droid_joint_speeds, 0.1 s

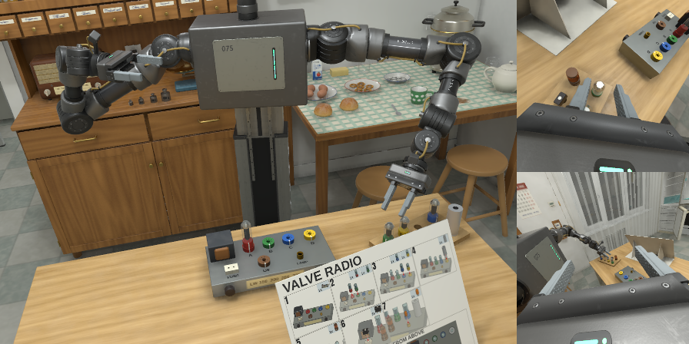R joints 21 58 35 141 -55 40 -72, 335 -255 523, 22 97 -7, 97 -22 -2, 110. L joints 61 84 -101 115 -7 -2 -113, 458 401 122, 58 -48 -66, -64 -77 0, 42. Torso joints 801. Base. Camera 1503 130 912, -85 -8 -53, -5 100 -7

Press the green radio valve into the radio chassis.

[0.02, 0.01, -0.02, -0.01, 0.01, 0.00, 0.01, 0.00, 1.02, -0.19, -0.89, -0.35, -0.36, 0.59, -0.30, 0.62, -0.007, 0.000, 0.000, 0.00]
